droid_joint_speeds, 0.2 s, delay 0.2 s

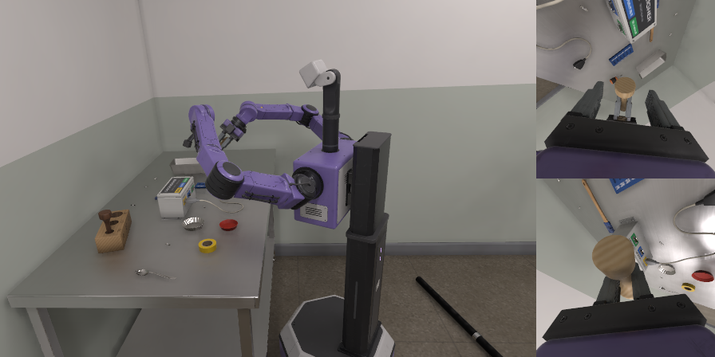R joints 117 29 88 94 84 63 127, 561 48 231, 46 58 -68, -80 -6 -59, 23. L joints 139 62 74 105 99 77 100, 520 181 281, 48 -52 -71, 81 -5 58, 75. Torso joints 620. Base. Camera -412 1219 677, 48 -79 -38, -86 -51 -4

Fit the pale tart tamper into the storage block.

[0.00, -0.01, 0.00, -0.01, 0.00, 0.00, 0.02, 1.00, 0.00, 0.01, 0.00, 0.02, 0.00, -0.03, 0.05, 0.17, 0.000, 0.000, 0.000, 0.00]
